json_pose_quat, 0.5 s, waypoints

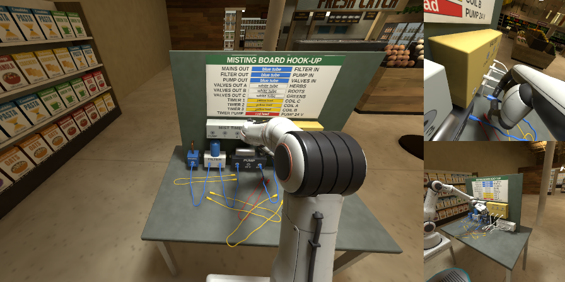R 693 -140 1005, 35 -10 -93, -1 -100 10, 0, tips 23 51 154, 26 79 157, 9 64 89, -14 61 80, -31 60 72. Base. Camera 29 160 1584, 81 3 -59, 4 -100 0
{"arm": {"position": [0.693, -0.140, 1.005], "rotation": [0.050, 0.983, 0.004, 0.178], "gripper": 0.000, "thumb": [0.023, 0.051, 0.154], "index": [0.026, 0.079, 0.157], "middle": [0.009, 0.064, 0.089], "ring": [-0.014, 0.061, 0.080], "little": [-0.031, 0.060, 0.072]}, "base": [0.000, 0.000, 0.000]}

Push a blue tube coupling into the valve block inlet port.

{"arm": {"position": [0.723, -0.142, 1.006], "rotation": [0.088, 0.977, 0.011, 0.196], "thumb": [0.028, 0.073, 0.142], "index": [0.031, 0.057, 0.143]}}
